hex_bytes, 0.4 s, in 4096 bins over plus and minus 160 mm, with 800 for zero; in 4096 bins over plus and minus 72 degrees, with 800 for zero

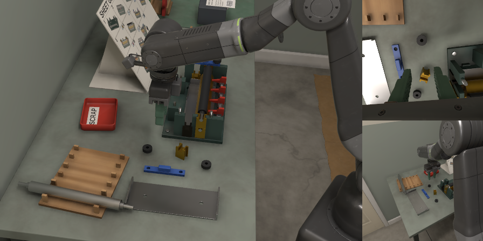R -13 767 967, -1 100 0, 15 0 99, 35. Base. Camera 901, 3 63 78, 100 -5 0

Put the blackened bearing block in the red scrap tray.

551B527EA7F67FC7D6ADF800800800
